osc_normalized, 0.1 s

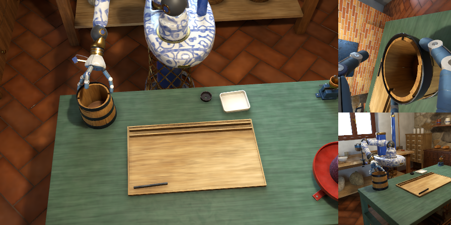R 343 -379 172, 88 -16 -45, -41 22 -88, 127, tips 0 -63 147, 70 14 144, -70 40 143. Base. Camera 1311 -118 1442, -54 4 -84, 8 100 0

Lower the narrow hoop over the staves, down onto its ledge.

[-0.001, -0.003, -0.010, 0.027, -0.003, 0.008, -0.58, 0.000, 0.000, 0.000, 0.000, 0.000, 0.000, 0.000, 0.000, 0.000, 0.000, 0.000, 0.000]
